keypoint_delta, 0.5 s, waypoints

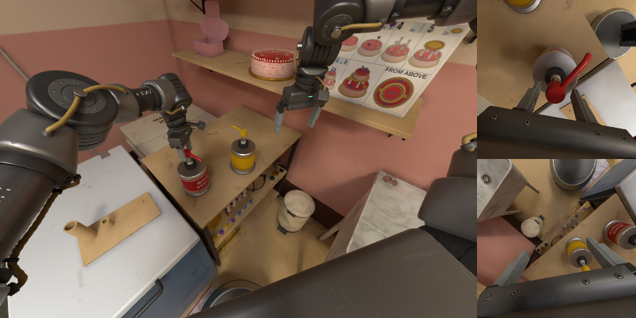R 178 293 423, 0 100 0, -96 0 -29, 110. L -219 469 480, 0 100 0, -12 0 -99, 56. Camera 707, 0 73 69, 100 0 0

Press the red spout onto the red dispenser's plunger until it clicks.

R500501500 L499433476500500500500501500
